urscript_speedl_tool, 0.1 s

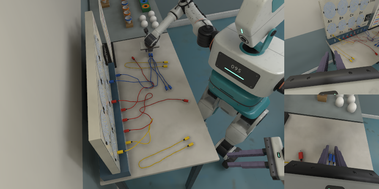R -34 1056 1171, -7 82 57, 99 -1 14, 24. L 266 779 251, -85 50 14, 17 0 99, 24. Base. Camera 1087, -6 81 59, 100 8 0

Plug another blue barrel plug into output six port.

speedl(in_tool([-0.037, 0.002, -0.005, 0.00, 0.00, 0.00]), a=5) # right
rq_move(207) # right
speedl(in_tool([0.000, 0.000, 0.000, 0.00, 0.00, 0.00]), a=5) # left
rq_move(207) # left
set_base([0.000, 0.000, 0.00])
